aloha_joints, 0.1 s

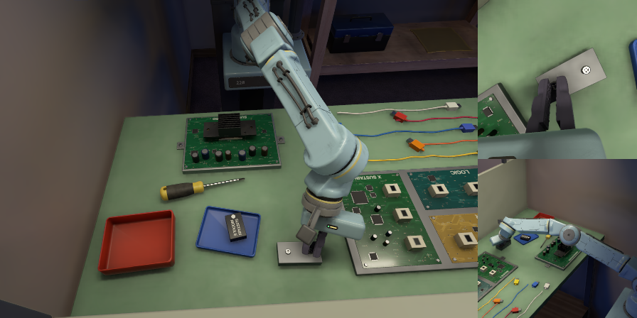R joints 3 71 38 35 -77 66 -152, 867 49 34, 50 -18 -85, -34 -94 0, 9. Torso joints 464. Camera 1055 -79 570, -61 1 -79, 5 100 -3
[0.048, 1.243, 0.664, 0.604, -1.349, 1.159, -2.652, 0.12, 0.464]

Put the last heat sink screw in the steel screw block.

[0.048, 1.243, 0.663, 0.605, -1.349, 1.159, -2.651, 0.33, 0.464]
